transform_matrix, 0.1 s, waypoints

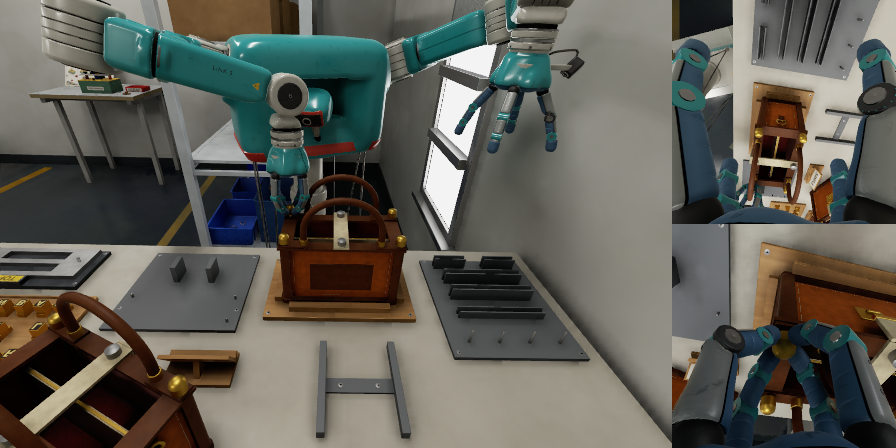R 380 -163 996, 8 -4 -100, 83 56 4, 13, tips 0 -13 123, 14 0 122, 0 13 124, -13 0 123. L 548 173 1160, 0 0 -100, 84 54 0, 126, tips 0 72 124, 73 0 123, 0 -73 124, -73 0 123. Base. Camera 928 -299 1306, -78 34 -53, 39 92 3
right matrix: -0.558 0.826 0.080 0.380 0.826 0.562 -0.041 -0.163 -0.079 0.043 -0.996 0.996; gripper: 0.013; thumb: 0.000 -0.013 0.123; index: 0.014 0.000 0.122; middle: 0.000 0.013 0.124; ring: -0.013 0.000 0.123
left matrix: -0.535 0.845 0.002 0.548 0.845 0.535 -0.002 0.173 -0.003 0.001 -1.000 1.160; gripper: 0.126; thumb: 0.000 0.072 0.124; index: 0.073 0.000 0.123; middle: 0.000 -0.073 0.124; ring: -0.073 0.000 0.123
base: 0.000 0.000 0.000

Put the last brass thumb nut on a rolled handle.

right matrix: -0.522 0.849 0.082 0.380 0.849 0.527 -0.043 -0.163 -0.080 0.048 -0.996 0.991; gripper: 0.000; thumb: 0.000 -0.003 0.118; index: 0.003 -0.001 0.116; middle: -0.002 -0.002 0.116; ring: 0.002 -0.001 0.115
left matrix: -0.531 0.847 0.003 0.549 0.847 0.531 -0.005 0.174 -0.006 0.000 -1.000 1.160; index: 0.072 0.000 0.124; middle: 0.000 -0.072 0.124; ring: -0.072 0.000 0.123
base: -0.001 0.000 0.000
